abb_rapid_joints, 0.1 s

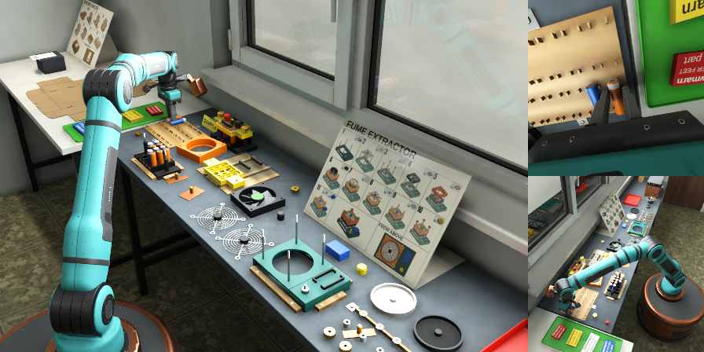R joints -64 35 70 0 75 48, 468 826 24, 0 0 -100, -28 96 0, 23. Base. Camera 180 -1197 894, 27 83 -49, 95 -32 -2
MoveAbsJ [-63.8,34.6,69.6,-0.3,75.5,47.6], vmax, fine, tool0;
g_MoveTo 23.0;
Set_base [0.0,0.0,0.0];

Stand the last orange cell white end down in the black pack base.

MoveAbsJ [-63.8,34.6,69.8,-0.2,75.2,47.6], vmax, fine, tool0;
Set_base [-0.1,0.1,0.0];
